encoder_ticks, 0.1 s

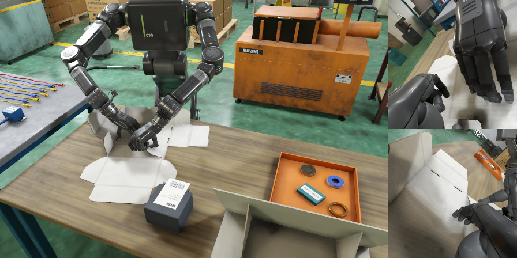R joints 66 27 -83 69 102 -49 -55, 520 -55 14, 3 4 -100, 13 99 5, 96, tips 15 -14 121, 21 106 124, 4 107 125, -12 106 122, -28 104 102. L joints 70 16 -87 49 106 -39 -44, 615 27 24, 5 -10 -99, -48 87 -11, 31, tips 16 -15 108, 16 -79 109, 6 -44 74, -10 -40 66, -21 -39 60. Torso joints 305. Base. Camera 1489 363 778, -80 -11 -59, -11 99 -4
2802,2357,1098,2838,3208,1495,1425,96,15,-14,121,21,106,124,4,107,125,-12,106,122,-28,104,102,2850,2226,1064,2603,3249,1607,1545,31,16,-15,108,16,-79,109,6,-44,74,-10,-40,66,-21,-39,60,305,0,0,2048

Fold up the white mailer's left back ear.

2794,2342,1084,2811,3200,1486,1421,91,12,-7,123,22,106,124,5,89,128,-12,106,122,-28,104,103,2850,2223,1066,2597,3251,1605,1541,31,16,-15,108,15,-79,108,6,-44,74,-10,-41,66,-21,-39,59,304,0,0,2048
